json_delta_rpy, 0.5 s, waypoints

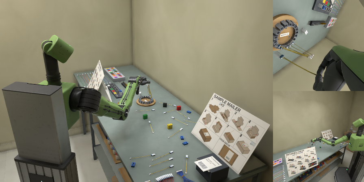R 802 -308 211, 68 -71 -20, 68 71 -20, 0, tips 18 39 106, 19 51 108, 7 43 71, -10 40 63. Base. Camera -906 -676 913, 88 24 -41, 26 -97 -1

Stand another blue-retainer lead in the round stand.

{"arm": {"position": {"x": 0.0, "y": -0.2, "z": -18.8}, "rotation": {"roll": 0.2, "pitch": 0.0, "yaw": -0.1}, "thumb": {"thumb_x": 0.1, "thumb_y": 0.9, "thumb_z": -0.5}, "index": {"index_x": 0.1, "index_y": -1.0, "index_z": -0.5}, "middle": {"middle_x": -0.1, "middle_y": -0.1, "middle_z": -0.2}, "ring": {"ring_x": 0.0, "ring_y": 0.0, "ring_z": -0.1}}, "base": {"forward": 0.0, "left": 0.0, "turn_left": -0.1}}
